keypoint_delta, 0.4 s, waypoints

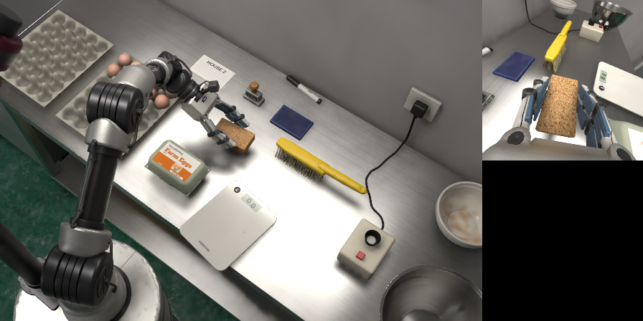R -25 1313 816, 71 59 -40, -49 0 -87, 61. Camera 1391, 0 87 48, 100 0 0

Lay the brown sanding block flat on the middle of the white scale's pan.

R508479349491499473490498496
